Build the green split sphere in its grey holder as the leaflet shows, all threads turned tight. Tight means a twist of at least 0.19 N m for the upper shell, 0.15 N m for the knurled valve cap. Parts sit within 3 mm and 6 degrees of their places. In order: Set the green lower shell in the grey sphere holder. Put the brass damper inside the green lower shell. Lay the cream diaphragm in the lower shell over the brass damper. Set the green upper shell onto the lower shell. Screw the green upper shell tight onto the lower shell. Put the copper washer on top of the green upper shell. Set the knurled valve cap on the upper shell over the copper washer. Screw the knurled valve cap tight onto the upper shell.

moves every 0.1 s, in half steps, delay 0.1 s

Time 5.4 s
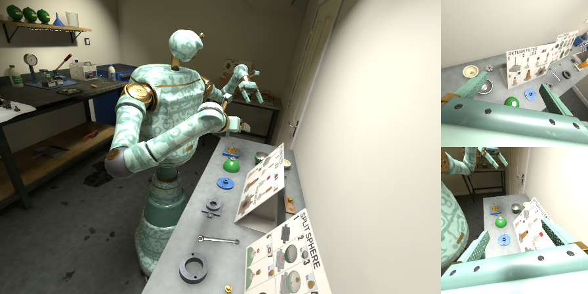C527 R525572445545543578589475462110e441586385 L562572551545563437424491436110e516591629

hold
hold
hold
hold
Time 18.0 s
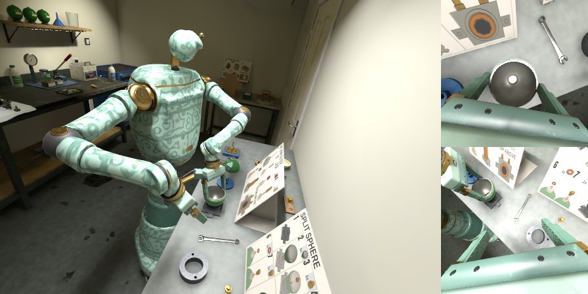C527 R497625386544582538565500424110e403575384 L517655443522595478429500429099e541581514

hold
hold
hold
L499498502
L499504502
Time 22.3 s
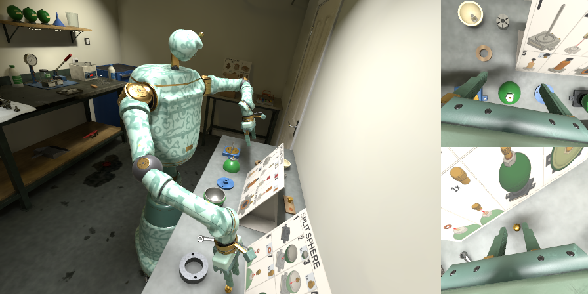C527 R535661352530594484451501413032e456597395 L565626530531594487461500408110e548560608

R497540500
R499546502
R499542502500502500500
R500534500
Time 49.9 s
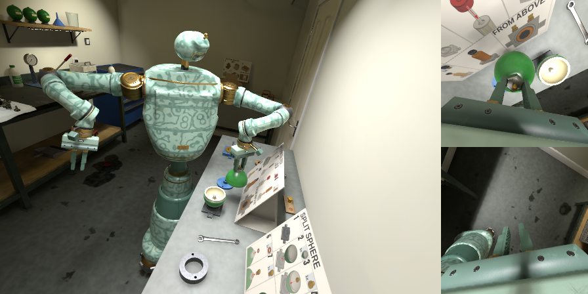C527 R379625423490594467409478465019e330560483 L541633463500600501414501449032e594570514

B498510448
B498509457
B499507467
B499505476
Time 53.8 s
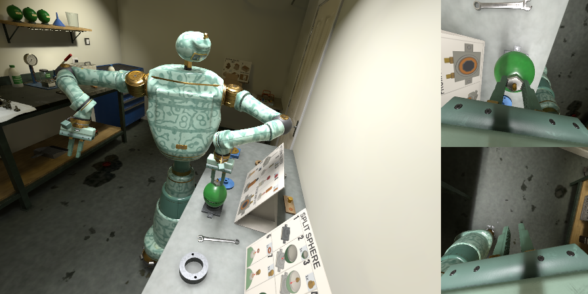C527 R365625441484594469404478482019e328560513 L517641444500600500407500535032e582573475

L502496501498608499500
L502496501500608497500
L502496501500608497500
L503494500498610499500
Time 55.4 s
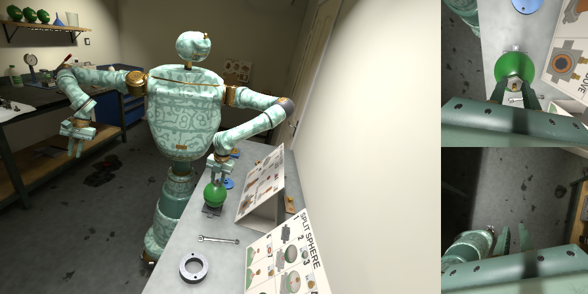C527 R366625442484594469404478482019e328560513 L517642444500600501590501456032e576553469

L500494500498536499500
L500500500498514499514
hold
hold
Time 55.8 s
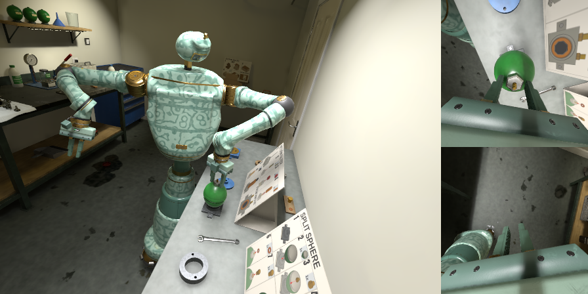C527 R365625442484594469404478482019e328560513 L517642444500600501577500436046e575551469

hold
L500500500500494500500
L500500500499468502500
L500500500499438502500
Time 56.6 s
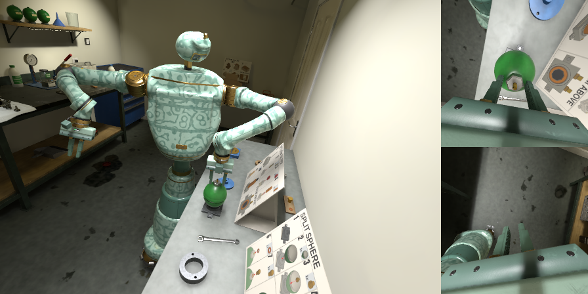C527 R365625442484594469404478482019e328560513 L517642444500600501600500499046e577554470

L500500503499392502500
L499500502499394502500
L500500500500394500500
L500500500500394500500
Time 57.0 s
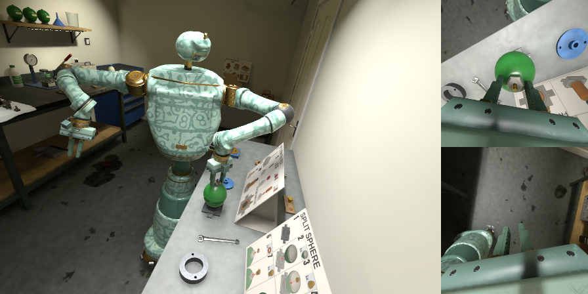C527 R366625442484594469404478482019e328560513 L517642444500600500571500571046e579559471

L500500500499394502500
L502500501499394502500
L500500503499392502500
L500498500500392500500
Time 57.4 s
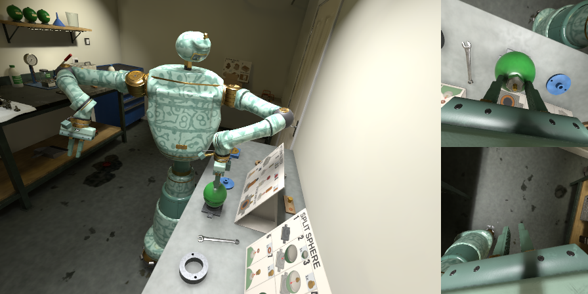C527 R365625442484594469404478482019e328560513 L517642444500600500500500600046e580564472

L500498500502394501500e502516504
L500500500500394500500
L500500503500394500500
L499500502499394502500
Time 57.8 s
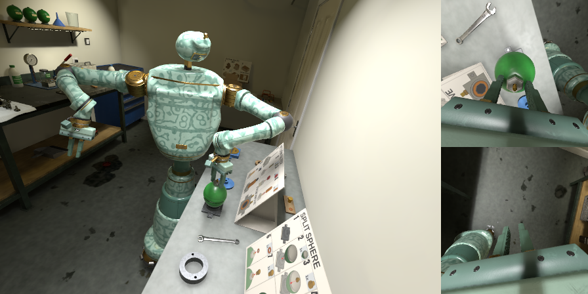C527 R365625442484594469404478482019e328560513 L517642444500600500428500570046e581568473

L500500500499394502500
L502500501500394500500
L502500501500394500500
L500500500500394500500
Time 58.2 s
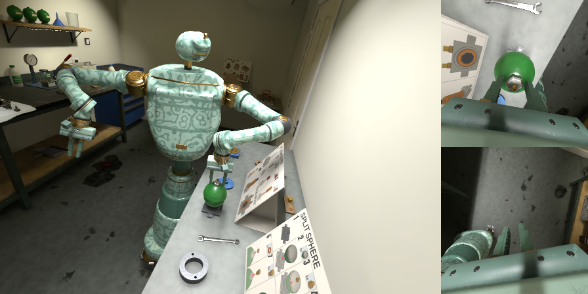C527 R365625442484594469404478482019e328560513 L517642444500600500400500499046e582574475

L499500502500394500500
L499498502500394500500
L502498501500394500500
L502500501500396500500
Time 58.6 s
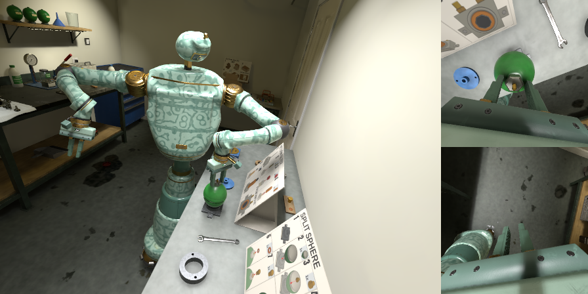C527 R365625442484594469404478482019e328560513 L517641444500600500431500428046e581580477

L500500500500414500500
L500500500500436500500
L500500500500464500500
hold
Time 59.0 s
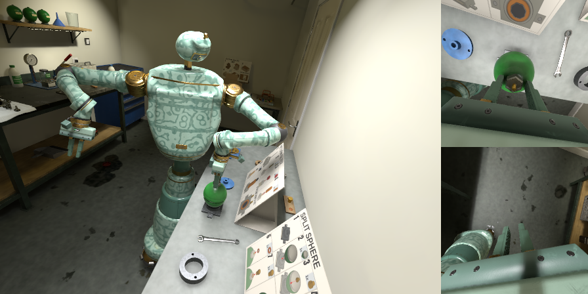C527 R365625442484594469404478482019e328560513 L517642444500600500481500402046e581584478

hold
hold
L500500500500500500460
L500500500500500500460
L499498502500500500460
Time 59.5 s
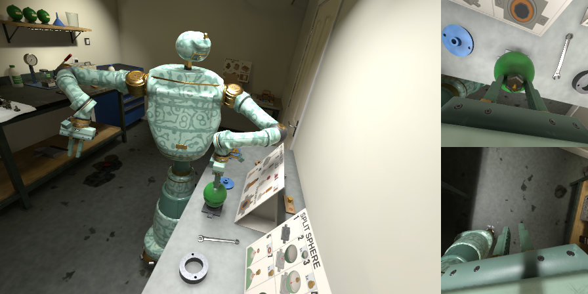C527 R365625442484594469404478482019e328560513 L517642444500600500483501401045e581585478

L500498500499502502490
L500498500500502500490
L500498500500500500490
hold
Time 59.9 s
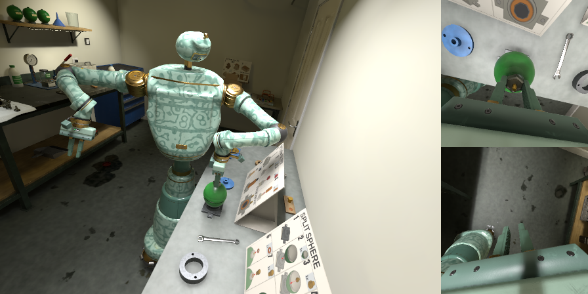C527 R366625442484594469404478482019e328560513 L517642444500600500483501402032e581585478

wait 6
L500496500
hold
hold
L500496500500530500500
L500496500500564500500
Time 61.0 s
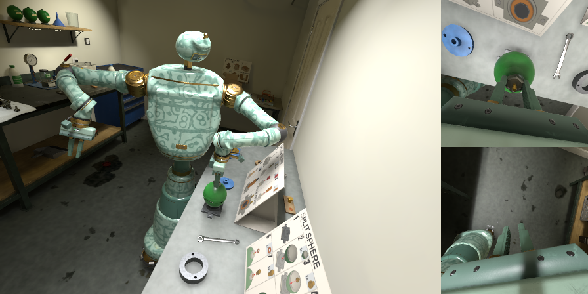C527 R366625442484594469404478482019e328560513 L517642444500600501481501402032e581585478

L500496500498586499500
L500496500498598499500
L500496500498604499500
L500496500498606499500
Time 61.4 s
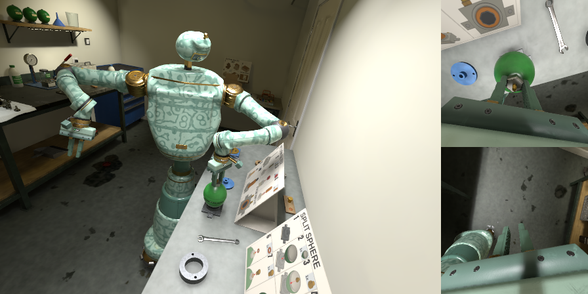C527 R366625442484594469404478482019e328560513 L517642444500600501424500435032e581580477

L500496500498606499500
L500496500498604499500
L500496500498606499500
L501496498498606499500
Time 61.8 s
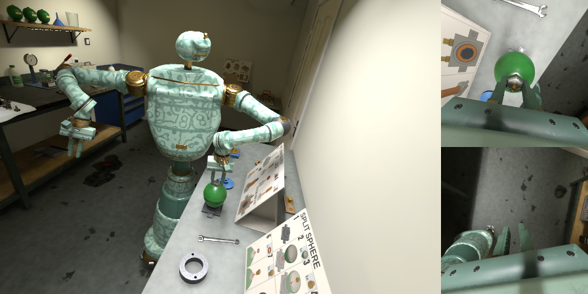C527 R365625442484594469404478482019e328560513 L517642444500600500400500508032e581575475

L501496498498604499500
L500496500498604499500
L500496500498606499500
L501496498498606499500
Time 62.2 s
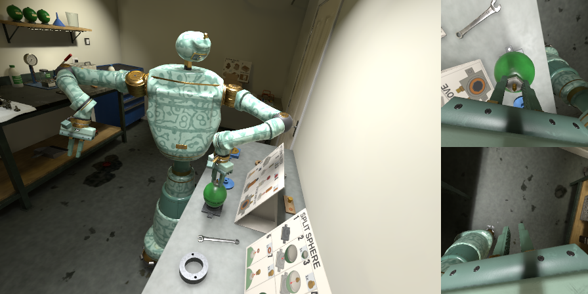C527 R365625442484594469404478482019e328560513 L517642444500600501436499576032e581570474

L501496498498606499500
L501496498498604499500e492470491
L501496498498606499500
L501496498498604499500
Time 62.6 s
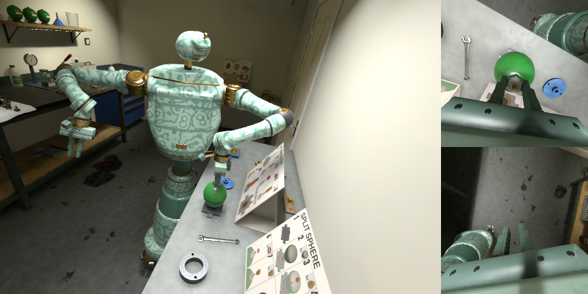C527 R365625442484594469404478482019e328560513 L517642444500600501509499600032e580565473

L501496498498606499500
L501496498498606499500
L501496498498606499500
L501496498498604499500
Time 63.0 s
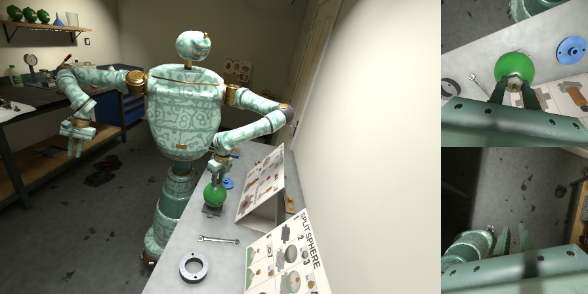C527 R365625442484594469404478482019e328560513 L517642444500600501577499563032e579560471

L501498498497606500500
L500498500497606500500
L500498500497606498500
L498496499498602499500
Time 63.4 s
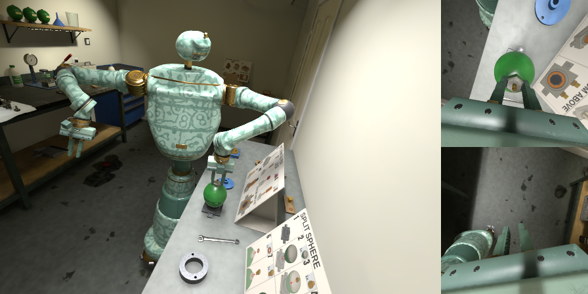C527 R366625442484594469404478482019e328560513 L518642445500600501600501490032e577555470

L501496498498586499500
L501496498498564499500
L501496498498536499500
L501496498498512499514
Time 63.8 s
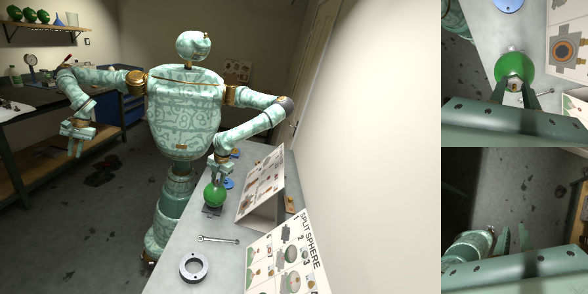C527 R365625442484594469404478482019e328560513 L518642445500600501578501438032e575551469

hold
hold
hold
L499500502500494500500
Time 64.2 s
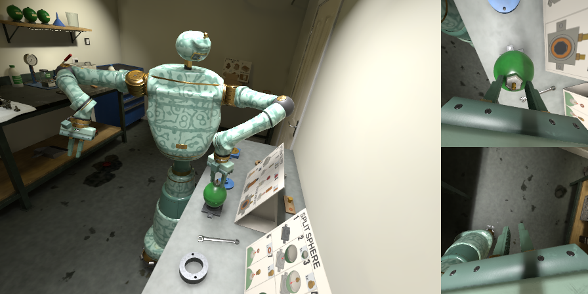C527 R365625442484594469404478482019e328560513 L518642444500600501577500436046e575551469

L499500502500470500500
L500500500500440500500
L502500501500414500500
L502500501499400502500
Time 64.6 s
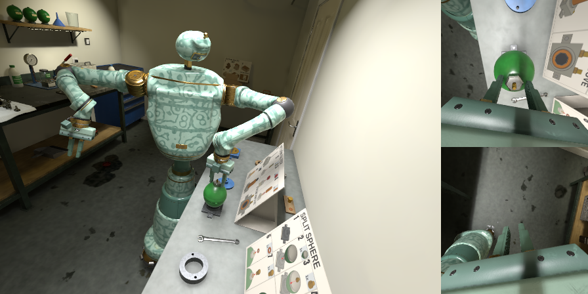C527 R365625442484594469404478482019e328560513 L518642444500600501593500462046e576552469

L499500502499396502500
L499500502500394500500
L500500500500394500500
L500500500499394502500
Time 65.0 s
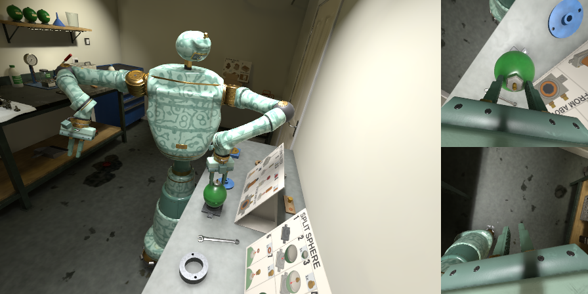C527 R365625442484594469404478482019e328560513 L517642444500600500592499538046e578557470

L502498501499394502500
L502498501502394501500
L500500500502394501500
L498500499499392502500
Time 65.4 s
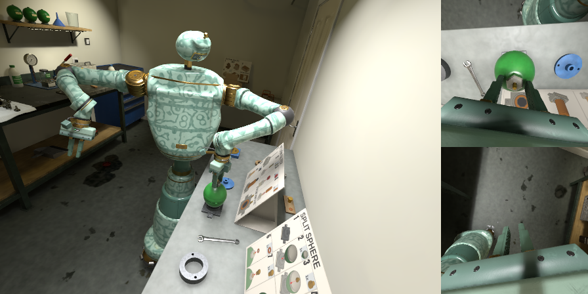C527 R366625442484594469404478482019e328560513 L518642444500600501538499592046e580562472

L499500502500392500500e506514505
L500500503500394500500
L500498500500396500500
L500500500500394500500
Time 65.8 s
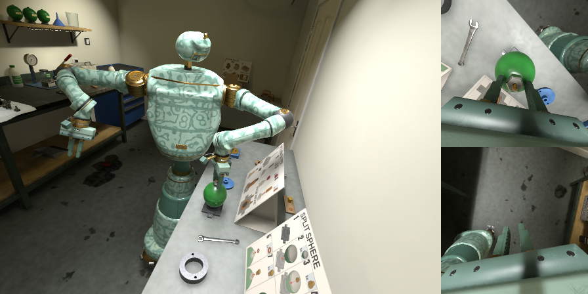C527 R365625442485594469404478482019e328560513 L517642444500600500461500592046e580566473

L500500500500394500500
L502500501500394500500
L502500501500394500500
L499500502500392500500
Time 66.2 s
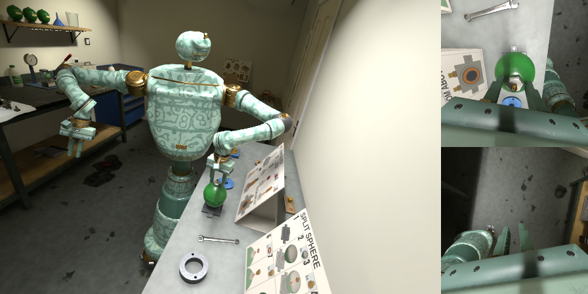C527 R365625442484594469404478482019e328560513 L518642444500600501407500537046e581571474

L499500502500394500500
L502500501500396500500
L502500501500394500500
L500500500500394500500
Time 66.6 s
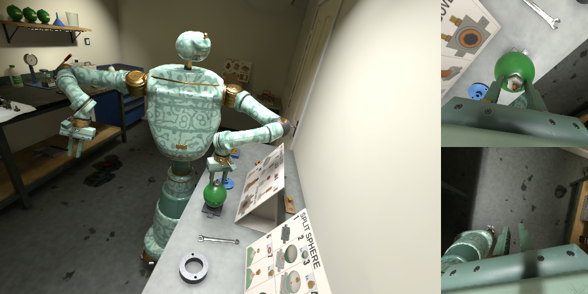C527 R365625442484594469404478482019e328560513 L518642444500600501408500460046e582576476

L500498500500394500500
L500498500500398500500
L499500502498414499500
L499500502498436499500
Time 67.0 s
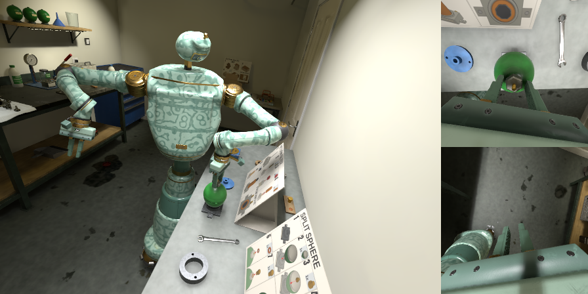C527 R365625442484594469404478482019e328560513 L518642444500600501462501408046e581582478

L500500500500464500500
hold
hold
hold
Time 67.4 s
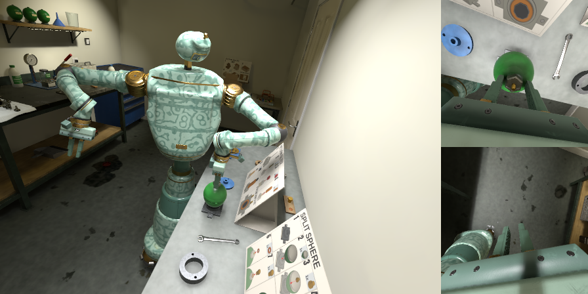C527 R365625442484594469404478482019e328560513 L517642444500600500483500401046e581584478

L500500503500500500460
L500500503500500500460
L500500500500500500464
hold
hold
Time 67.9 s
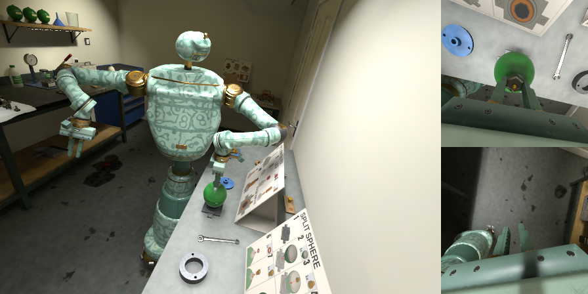C527 R365625442484594469404478482019e328560513 L517642444500600500483500401032e581584478

hold
L500500500500532500500
L500500500500564500500
L500500500500586500500
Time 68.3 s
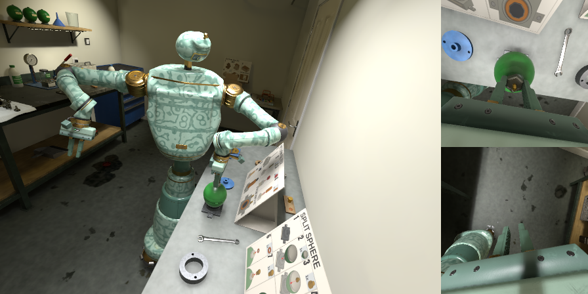C527 R366625442484594469404478482019e328560513 L517642444500600500468500405032e581584478

L500500500500598500500
L500500500498606499500
L500500500498604499500
L500500500498606499500
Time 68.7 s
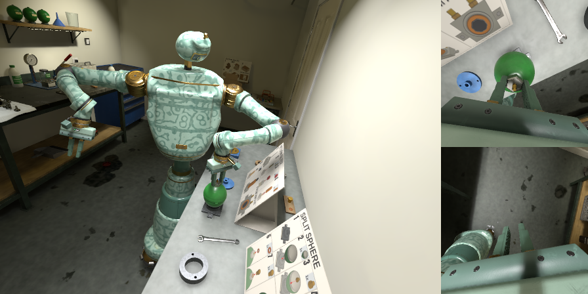C527 R365625442484594469404478482019e328560513 L517642444500600500413500452032e582579477

L500500500498604499500
L500500500498604499500
L502500501500604500500
L503500500500606500500
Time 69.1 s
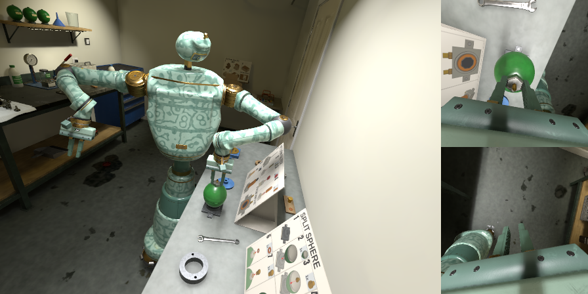C527 R365625442484594469404478482019e328560513 L517642444500600500404500527032e581574475

L502500501498606499500
L500500500498606499500
L501500498498606499500
L501500498498604499500
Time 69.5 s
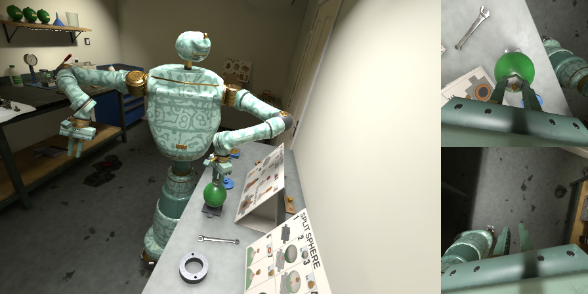C527 R365625442484594469404478482019e328560513 L517642444499600501452499588032e581569474

L503500500498604499500
L503500500498606499500
L501500498498606499500e492470491
L501500498498604499500
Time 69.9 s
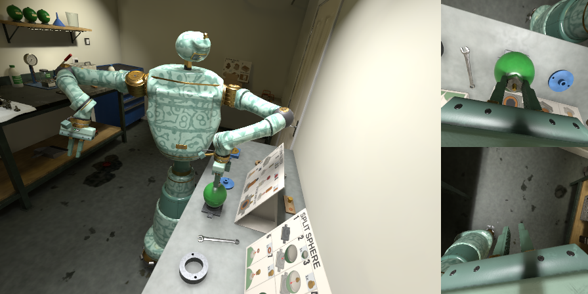C527 R365625442484594469404478482019e328560513 L517642445499600501528499596032e580564472

L501500498498606499500
L501500498498606499500
L501500498498606499500
L501500498497606500500
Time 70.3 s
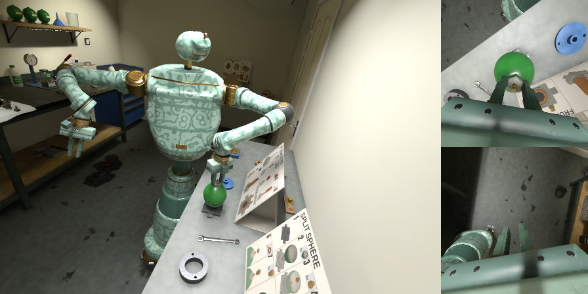C527 R365625442484594469404478482019e328560513 L517642445500600502588500547032e578558471

L501498498497606500500
L500498497498604499500
L500498497498602499500
L500498497497586500500
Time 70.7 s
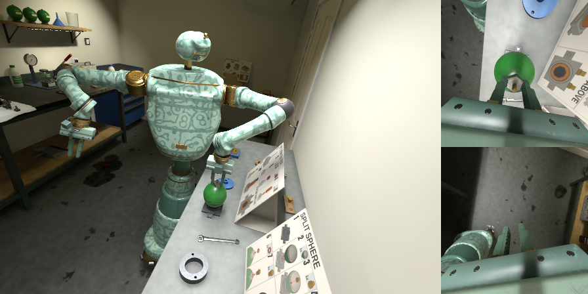C527 R366625442484594469404478482019e328560513 L518642445500600502596501471032e576554470

L500498497497564500500
L500498497498534499500
L500498497498512499514
hold
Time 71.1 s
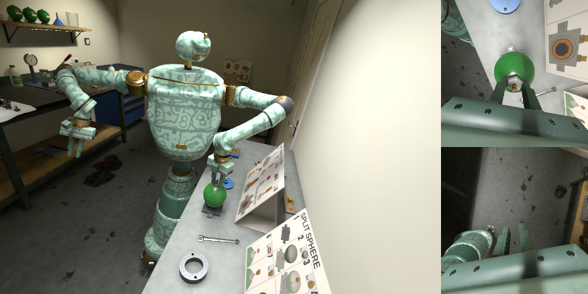C527 R366625442484594469404478482019e328560513 L518642445500600502577501436032e575551469

hold
hold
L500500503500494500500
L500500503500470500500
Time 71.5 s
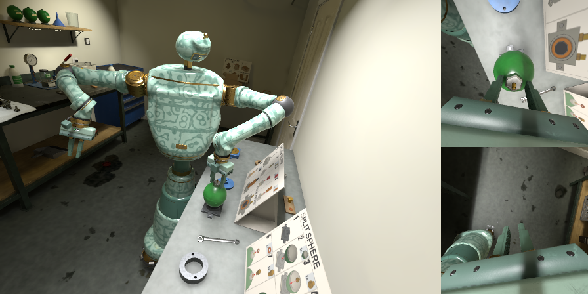C527 R365625442484594469404478482019e328560513 L518642444500600501577500437046e575551469

L500500500499440502500
L500500500499414502500
L502500501500400500500
L500500500500396500500
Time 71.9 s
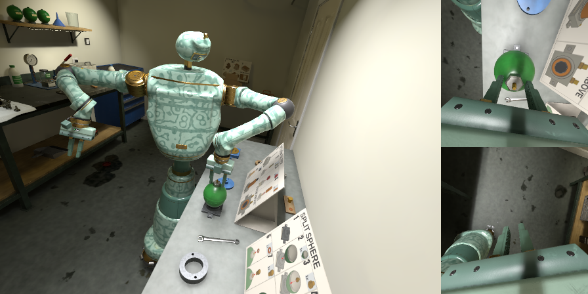C527 R365625442484594469404478482019e328560513 L518642444500600500598500480046e576553470

L500500500500392500500
L500498500500392500500
L499498502499394502500
L500500503499394502500
